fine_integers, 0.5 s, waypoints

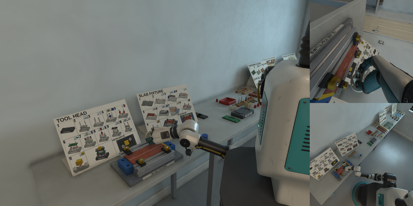R 502 -328 135, 65 -59 -47, 68 74 1, 28, tips 15 24 124, 24 67 125, 7 67 125, -10 42 56, -22 41 51. Base. Camera 133 490 664, 37 -86 -35, -92 -38 -4
50192,-32771,13457,7617,19484,-4479,2799,1501,2430,12418,2406,6721,12502,720,6737,12503,-1029,4228,5613,-2189,4139,5120,0,0,0

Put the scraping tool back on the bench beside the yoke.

47204,-37929,18392,13847,21392,-4638,1347,1799,5485,11354,2185,5166,12025,607,5262,11924,-1065,4210,5625,-2147,4139,5115,-4,0,-1
